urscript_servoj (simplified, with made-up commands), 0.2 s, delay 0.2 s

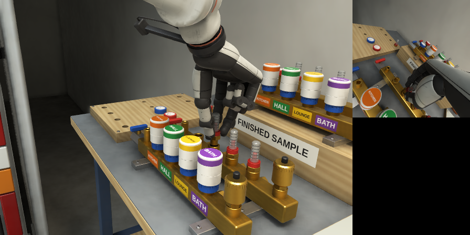R joints 37 15 94 20 57 -79, 613 -277 962, 0 0 -100, 99 15 0, 12, tips 21 48 176, 34 82 178, 8 82 177, -15 61 79, -32 60 72. Torso joints 403. Base. Camera 153 -672 1202, 62 70 -34, 75 -66 2
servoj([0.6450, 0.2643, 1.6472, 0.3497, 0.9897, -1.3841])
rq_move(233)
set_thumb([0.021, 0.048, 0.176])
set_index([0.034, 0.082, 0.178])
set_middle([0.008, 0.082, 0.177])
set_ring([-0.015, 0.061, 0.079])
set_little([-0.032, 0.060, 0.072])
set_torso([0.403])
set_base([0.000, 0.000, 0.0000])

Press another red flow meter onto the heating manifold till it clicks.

servoj([0.6456, 0.2705, 1.6623, 0.3677, 0.9684, -1.3949])
rq_move(255)
set_thumb([0.024, 0.071, 0.168])
set_index([0.031, 0.068, 0.173])
set_middle([0.008, 0.072, 0.172])
set_little([-0.031, 0.060, 0.071])
set_base([0.000, 0.000, 0.0004])
